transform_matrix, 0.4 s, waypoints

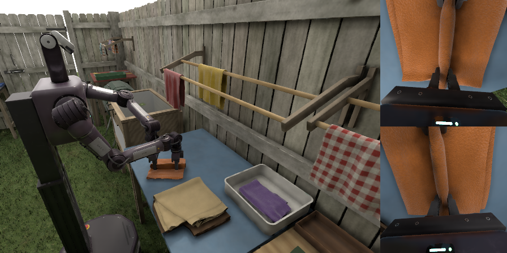R 553 -140 19, 0 0 -100, 49 87 0, 18. L 433 -75 19, 1 0 -100, -49 -87 -1, 17. Base. Camera 150 -1094 811, 42 79 -44, 88 -47 -1
right matrix: -0.871 0.492 0.003 0.553 0.492 0.871 0.001 -0.140 -0.003 0.002 -1.000 0.019; gripper: 0.018
left matrix: 0.873 -0.487 0.007 0.433 -0.487 -0.873 0.003 -0.075 0.005 -0.006 -1.000 0.019; gripper: 0.017
base: 0.000 0.000 0.000

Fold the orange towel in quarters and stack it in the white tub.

right matrix: -0.872 0.489 0.002 0.553 0.489 0.872 -0.005 -0.141 -0.004 -0.004 -1.000 0.016; gripper: 0.014
left matrix: 0.874 -0.486 0.005 0.433 -0.486 -0.874 0.009 -0.074 0.000 -0.010 -1.000 0.017; gripper: 0.015
